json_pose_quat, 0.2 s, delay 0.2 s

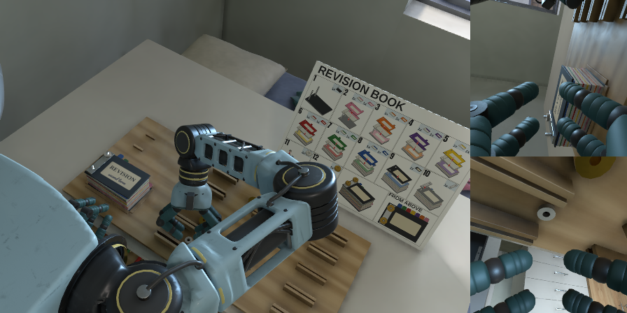R 329 -136 58, -50 -23 -84, 42 -91 0, 21, tips 19 -19 109, 19 19 109, -19 19 109, -19 -19 109. L 266 44 105, 99 -7 -10, -11 -17 -98, 17, tips 19 17 131, 19 -16 131, -19 -16 131, -19 16 131. Base. Camera -67 -373 897, 60 24 -77, 47 -88 9
{"right": {"position": [0.329, -0.136, 0.058], "rotation": [0.063, 0.935, 0.208, -0.279], "gripper": 0.021, "thumb": [0.019, -0.019, 0.109], "index": [0.019, 0.019, 0.109], "middle": [-0.019, 0.019, 0.109], "ring": [-0.019, -0.019, 0.109]}, "left": {"position": [0.266, 0.044, 0.105], "rotation": [0.413, -0.553, 0.493, -0.530], "gripper": 0.017, "thumb": [0.019, 0.017, 0.131], "index": [0.019, -0.016, 0.131], "middle": [-0.019, -0.016, 0.131], "ring": [-0.019, 0.016, 0.131]}, "base": [0.000, 0.000, 0.000]}

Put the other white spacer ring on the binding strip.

{"right": {"position": [0.329, -0.135, 0.021], "rotation": [0.060, 0.936, 0.209, -0.278], "middle": [-0.019, 0.018, 0.109], "ring": [-0.019, -0.018, 0.109]}}
